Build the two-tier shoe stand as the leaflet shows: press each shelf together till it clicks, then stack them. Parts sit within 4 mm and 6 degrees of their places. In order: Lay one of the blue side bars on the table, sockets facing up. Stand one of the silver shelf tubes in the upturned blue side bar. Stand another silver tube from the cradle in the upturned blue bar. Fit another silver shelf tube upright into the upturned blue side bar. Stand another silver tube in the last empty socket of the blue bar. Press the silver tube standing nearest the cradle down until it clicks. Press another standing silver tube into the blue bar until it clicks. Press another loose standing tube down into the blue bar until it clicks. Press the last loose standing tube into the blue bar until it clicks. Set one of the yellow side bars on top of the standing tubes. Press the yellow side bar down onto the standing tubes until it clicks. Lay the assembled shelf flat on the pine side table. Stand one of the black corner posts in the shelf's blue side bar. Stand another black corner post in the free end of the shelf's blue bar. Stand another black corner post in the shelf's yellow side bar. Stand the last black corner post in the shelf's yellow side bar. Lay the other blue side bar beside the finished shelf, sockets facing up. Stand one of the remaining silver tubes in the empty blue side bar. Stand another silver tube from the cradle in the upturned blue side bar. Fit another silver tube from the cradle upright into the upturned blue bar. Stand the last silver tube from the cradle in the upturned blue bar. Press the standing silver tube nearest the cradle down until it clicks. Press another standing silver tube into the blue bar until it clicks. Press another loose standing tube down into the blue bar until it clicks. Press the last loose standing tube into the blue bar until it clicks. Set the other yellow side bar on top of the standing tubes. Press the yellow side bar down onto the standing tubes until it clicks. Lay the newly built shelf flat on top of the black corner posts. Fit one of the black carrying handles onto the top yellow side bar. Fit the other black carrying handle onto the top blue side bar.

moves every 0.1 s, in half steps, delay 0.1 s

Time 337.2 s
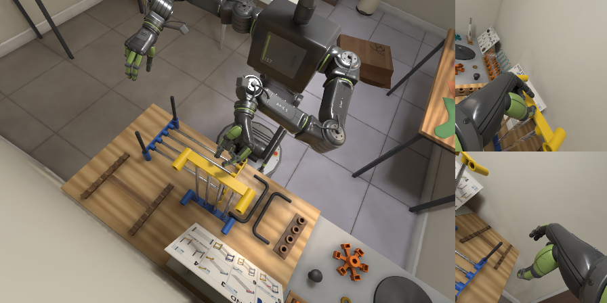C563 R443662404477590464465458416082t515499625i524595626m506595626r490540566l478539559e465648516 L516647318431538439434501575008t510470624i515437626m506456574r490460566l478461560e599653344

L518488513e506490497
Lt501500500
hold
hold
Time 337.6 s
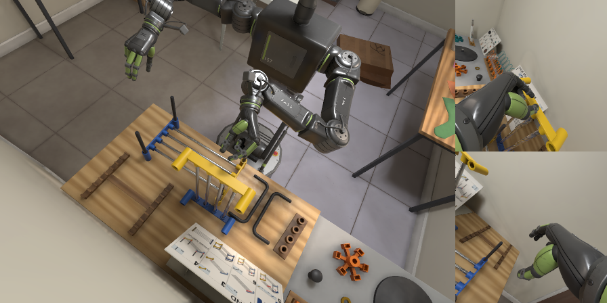C563 R442662404477591464465458416082t515499625i524595626m506595626r490540566l478539559e465648516 L519645320431539439434501575007t514469625i515438626m506456574r490460566l478461560e601652343

hold
hold
R506496500
L504498502
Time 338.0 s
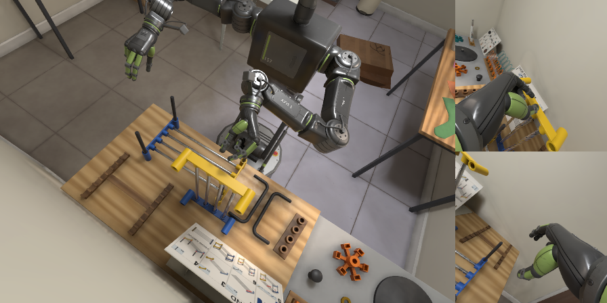C563 R443662404477590464465458416082t515499625i524595626m506595626r490540566l478539559e465648516 L519645320431539439434501575007t514469625i515438626m506456574r490460566l478461560e600652344

hold
R504498502
hold
hold
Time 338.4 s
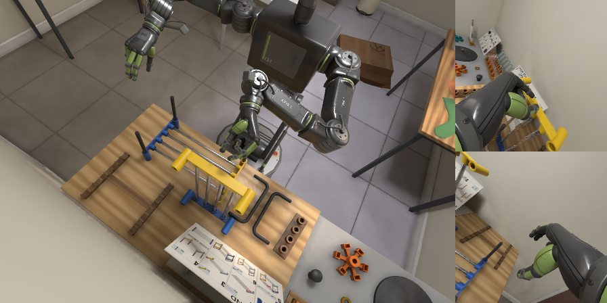C563 R443661404477590464465458416082t515499625i524595626m506595626r490540566l478539559e465648516 L519645321431539439434501575007t514469625i515438626m506456574r490460566l478461560e600652343

Lt501501500i500498500
Lt500510502i500487502m499499509r500501505l501501501
Lt500525502i502473502m498486535r499498525l502504512
Lt500535499i502466499m498463546r497473549l499491537
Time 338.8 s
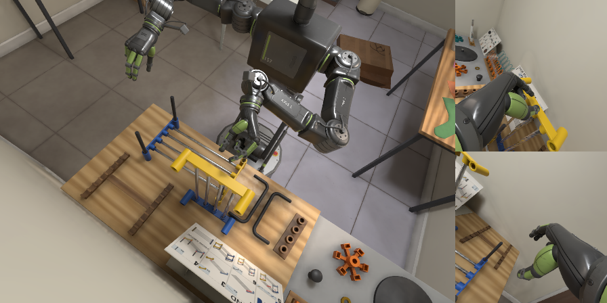C563 R443662404477590464465458416082t515499625i524595626m506595626r490540566l478539559e465648516 L519645321431539439434501575018t515476626i515429628m506456582r490461570l479462561e600652343

Lt501532496i505472496m499443536r496441547l495458546
Li505484496m500459514r498443526l491439528
Li503493498m500476501r501467505l495451504
Lm500489500r501485498l498474493
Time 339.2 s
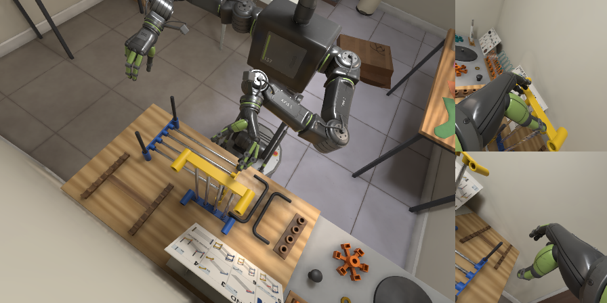C563 R443662404477590464465458416082t515499625i524595626m506595626r490540566l478539559e465648516 L519645321431539439434501575096t515511623i521398625m504403625r487404623l473413609e600652343

Lm500493500r500491498l500489495
Lr500494499
Ll500498499
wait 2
L508488509496504496500t500489502i500512501m500512500r500512500l500508504
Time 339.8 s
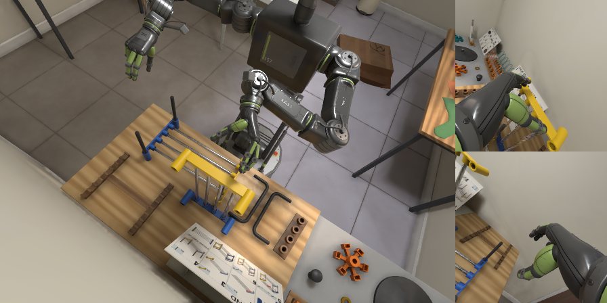C563 R443662404477590464465458416082t515499625i524595626m506595626r490540566l478539559e465648516 L519645321431539439434501575096t515512623i521394624m504394625r488393622l472396602e600652343

L514476515490510490500l500509505
L521464522486514483500t499491501i500512500m500512500r500511500l501508504
L525458526482516478500t499495500i500505500m500505500r500504500l501505502
L526454528481518477500t500496500m500504500r500504500
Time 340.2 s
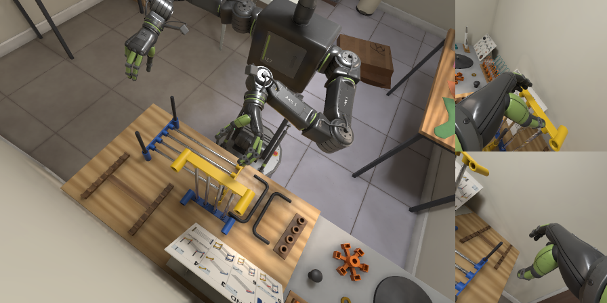C563 R443662404477590464465458416082t515499625i524595626m506595626r490540566l478539559e465648516 L521641323430540441439510579080t515502625i521407625m504406625r488405622l472404607e603649343

L525454526480520475500i500502500m500501500e537456493
L522458523480520475500t500488501i500507500m500504500
L521464519478518477500t500495500i500502500m500502500
L515474516478516477500t500501500i500498500m500499500
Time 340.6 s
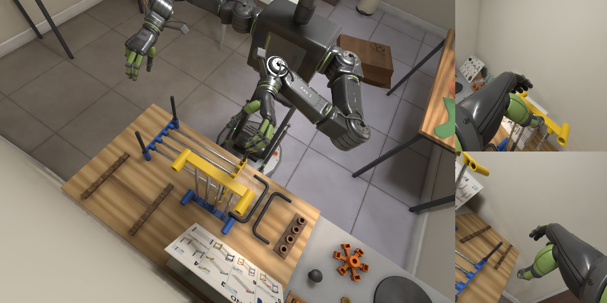C563 R443662404477590464465458416082t515499625i524595626m506595626r490540566l478539559e465648516 L525632329430544444455533583070t515496625i521412625m504410625r488409622l473407608e611640341

L511482512477516475500i500496500m500498500
L507488507477514475500
L506492503477514475500
L504496502477514475500e528482501
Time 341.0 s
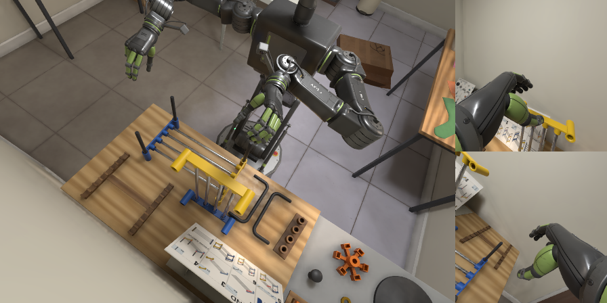C563 R443662404477590464465458416082t515499625i524595626m506595626r490540566l478539559e465648516 L527628331432548445473554580071t515496625i521410625m504409625r488409622l473407608e617636341

L504498499477512475500
L503498500477510475500
L503498503477510475500
L503498503475512477500
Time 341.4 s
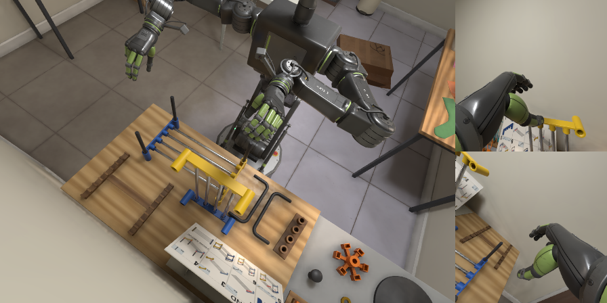C563 R443662404477590464465458416082t515499625i524595626m506595626r490540566l478539559e465648516 L527628331436551442492570571072t515496625i521410625m504409625r488409622l473407608e622633341

L504498502474510475500e524486502
L504496502474510475500
L503498503475510477500
L501498501475508477500
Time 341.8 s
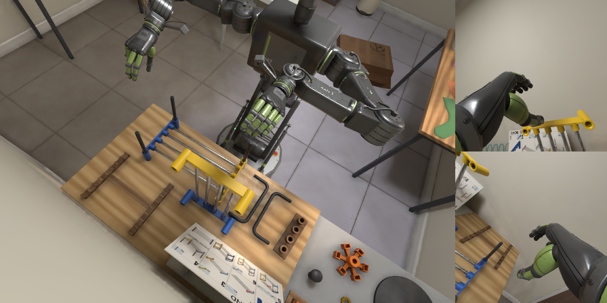C563 R443662404477590464465458416082t515499625i524595626m506595626r490540566l478539559e465648516 L528628332441551437512582556072t515496625i521410625m504409625r488409622l473407608e627630341

L503498500474508475500e518484505
L504498502474508475500
L503500503474508475500
L503500503474508475500
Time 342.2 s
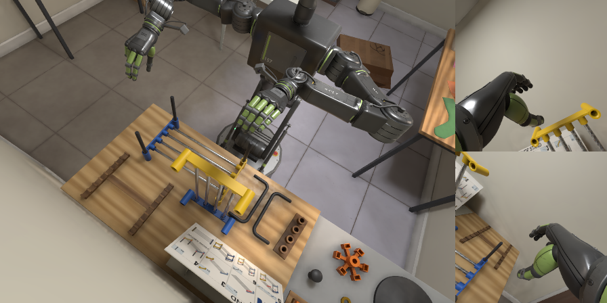C563 R443662404477590464465458416082t515499625i524595626m506595626r490540566l478539559e465648516 L528628331447549431531587538072t515496625i521410625m504409625r488409622l473407608e631627342

L504498502474508475500
L504498502475508477500e517486506
L504498502474508478500
L503500503472508476500
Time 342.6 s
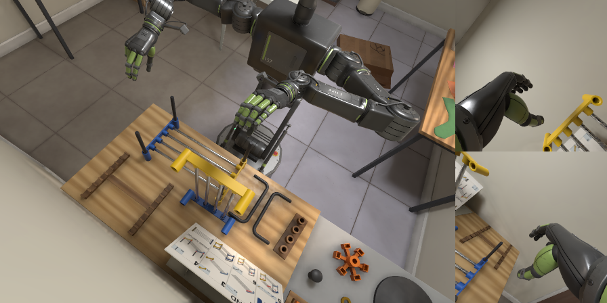C563 R443662404477590464465458416082t515499625i524595626m506595626r490540566l478539559e465648516 L528628331451545425549585518072t515496625i521410625m504409625r488409622l473407608e635625343

L503502503472508476500
L504500502472508476500e514484509
L503500500474508478500
L503506500474506478500
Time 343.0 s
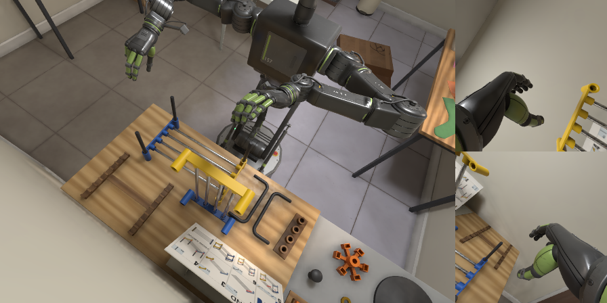C563 R443662404477590464465458416082t515499625i524595626m506595626r490540566l478539559e465648516 L528628332454537419565576498072t515496625i521410625m504409625r488409622l473407608e638622344

L501518499472506476500
L499538496472508476500
L497560491474508478500e503516494
L495582486475508479500e493528490
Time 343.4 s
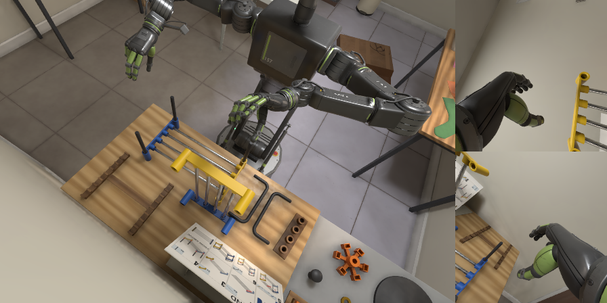C563 R443662404477590464465458416082t515499625i524595626m506595626r490540566l478539559e465648516 L527632331455527415576561479072t515496625i521410625m504409625r488409622l473407608e640622345

L492594486477508481500e486544485
L489602486478508482500e482550484
L491604484479506484500e481550485
L491602484479506484500e478548488
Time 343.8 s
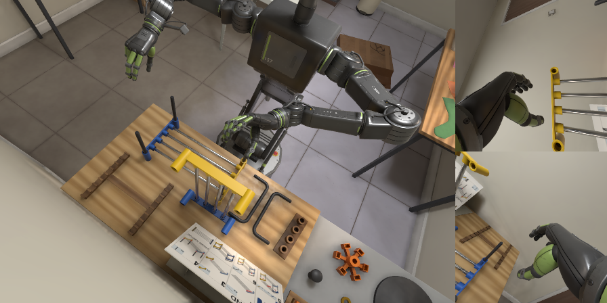C563 R443662404477590464465458416082t515499625i524595626m506595626r490540566l478539559e465648516 L525652328454519413583544465072t515496625i521410625m504409625r488409622l473407608e638630342

L492602486479506484500e479550489
L492602486481506485500e478548491
L491602484481506485500e469548493
L491602484479506484500e470548495
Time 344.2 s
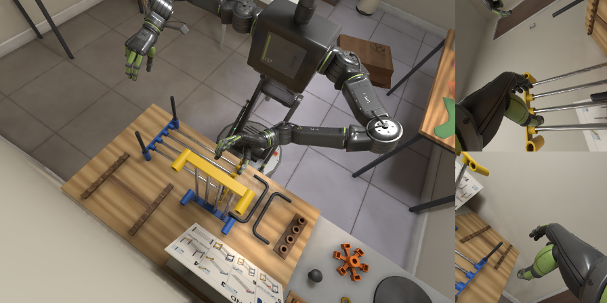C563 R443662404477590464465458416082t515499625i524595626m506595626r490540566l478539559e465648516 L522674324452511413585528456072t515496625i521410625m504409625r488409622l473407608e633641340

Re497500497 L491602484481506482500e470550498
L491600484482506484500e476560501
L492592486482506487500e481564504
L495574489485506490500
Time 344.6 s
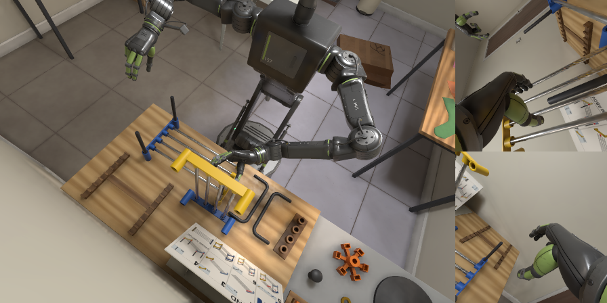C563 R443662404477590464465458416082t515499625i524595626m506595626r490540566l478539559e465648516 L519697321448504414585510449072t515496625i521410625m504409625r488409622l473407608e627653339

L496550493489504491500
L500524497
L503506500
hold
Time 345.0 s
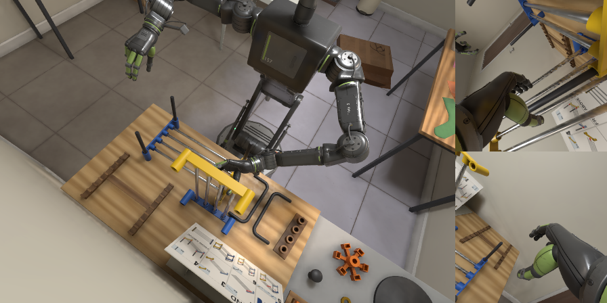C563 R443662404477590464465458416082t515499625i524595626m506595626r490540566l478539559e465648516 L518709319446500416584500446072t515496625i521410625m504409625r488409622l473407608e624661340

hold
L495494489
L488492478
L484494474
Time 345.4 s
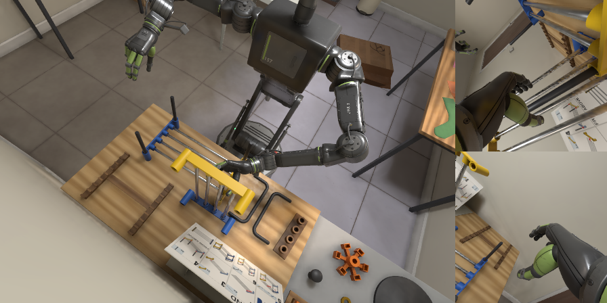C563 R443662404477590464465458416082t515499625i524595626m506595626r490540566l478539559e465648516 L517709317446500416584500446072t515496625i521410625m504409625r488409622l473407608e624661340

L485496475
L487498477e482498501
L489498480e482498501
L493496487
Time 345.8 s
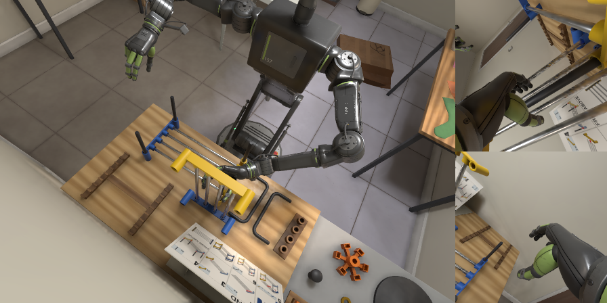C563 R443662404477590464465458416082t515499625i524595626m506595626r490540566l478539559e465648516 L513709312446500416584500446072t515496625i521410625m504409625r488409622l473407608e621661340

hold
hold
L504498502
Lt500496500i500506500m500506500r500505500l500507502
Lt500490500i500512500m500512500r500512500l500516501
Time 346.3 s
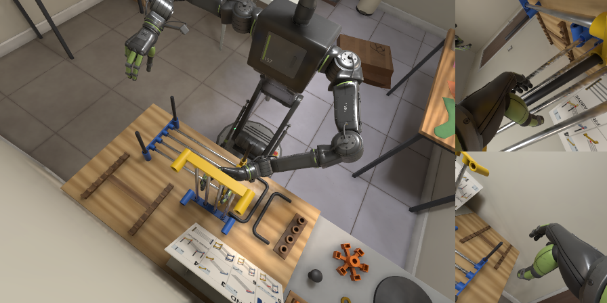C563 R443662404477590464465458416082t515499625i524595626m506595626r490540566l478539559e465648516 L512708311446500416584500446071t515496625i521410625m504410625r488409622l473408608e619661340

Li500512500m500512500r500512500l500514501
Lt500491500i500506500m500507500r500510500l500503500
Lt500500499i500501500m500499500r500500499l500501500
Lt500490499i500504499m500501499r500501500l500501500
Lt501479498i500509499m500504499r500502500
